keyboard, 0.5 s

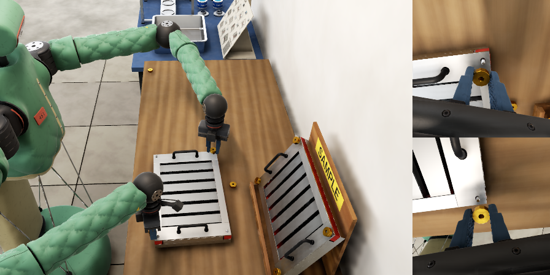R -148 1080 783, 0 100 0, 19 0 -98, 24. L 47 1079 1167, 0 100 0, 97 0 -25, 24. Base. Camera 1154, 1 66 75, 100 -2 0

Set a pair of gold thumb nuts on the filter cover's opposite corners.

R> a1 w2 x10 L> a1 w2 x9
